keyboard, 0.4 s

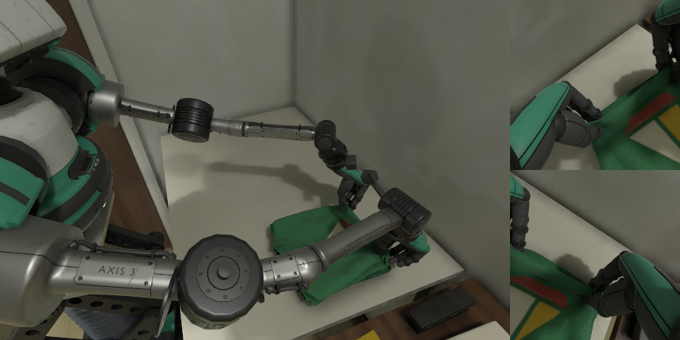R 253 574 402, -29 95 9, 90 24 36, 1, tips 17 36 125, 22 52 126, 4 51 125, -13 47 122, -28 49 109. L 203 574 541, -20 95 -24, -95 -24 -19, 3, tips 11 -36 125, 22 -52 126, 3 -55 126, -13 -49 122, -27 -49 109. Base. Camera 1419, -5 62 79, 100 8 0

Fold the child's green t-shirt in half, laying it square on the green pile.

R> d8 f3 w3 e2 l1 x1 L> d8 f3 w2 l1 x3
